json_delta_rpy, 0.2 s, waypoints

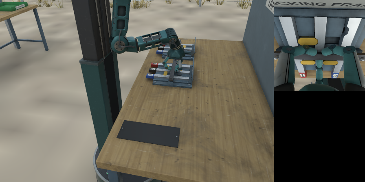R 276 162 31, -2 0 -100, -40 -92 1, 23, tips 0 -17 132, 14 8 133, -23 13 136. Base. Camera 457 -950 651, -30 77 -56, 94 33 -4

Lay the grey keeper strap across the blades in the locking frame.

{"arm": {"position": {"x": 0.0, "y": 0.0, "z": -1.1}, "grip": 0.06, "thumb": {"thumb_x": 0.0, "thumb_y": 4.1, "thumb_z": -3.1}, "index": {"index_x": -10.1, "index_y": -5.5, "index_z": -8.4}, "middle": {"middle_x": 19.4, "middle_y": -11.2, "middle_z": -13.4}}}
